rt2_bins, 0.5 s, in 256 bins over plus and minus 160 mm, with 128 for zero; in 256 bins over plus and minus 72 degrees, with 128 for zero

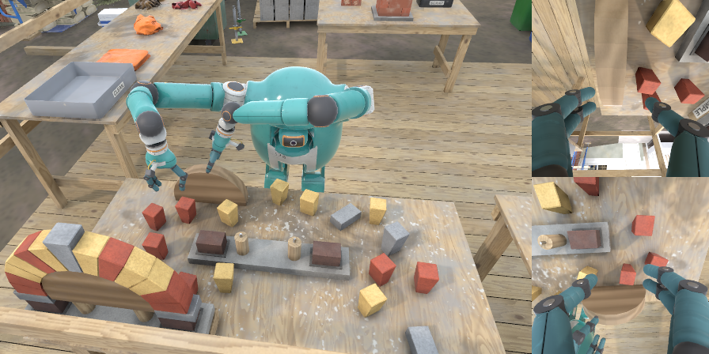R 487 -360 1043, 0 0 -100, 1 -100 0, 64, tips 0 -41 146, 12 40 146, -12 40 146. L 284 -284 979, 3 -42 -91, 100 0 3, 69, tips 0 44 145, 12 -43 146, -12 -42 146. Base. Camera 1215 91 1795, -72 -14 -68, -15 99 -4

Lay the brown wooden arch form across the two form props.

0 126 116 135 128 128 128 125 128 128 128 128 128 128 128 128 128 116 105 112 127 130 128 114 128 128 128 128 128 128 128 128 128 128 128 128
